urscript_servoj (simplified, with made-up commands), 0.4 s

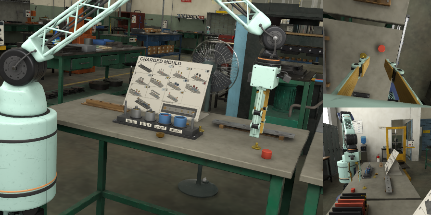R joints 68 46 80 0 55 -159, 364 -834 101, 0 2 -100, -100 -1 0, 61. Torso joints 83. Base. Camera -1044 -1097 481, 88 42 -23, 44 -89 8
servoj([1.1918, 0.8043, 1.3948, 0.0063, 0.9656, -2.7778])
rq_move(166)
set_torso([0.083])
set_base([0.000, 0.000, 0.0000])

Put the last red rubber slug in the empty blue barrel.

servoj([1.2212, 0.8706, 1.3003, -0.0043, 0.9736, -2.7997])
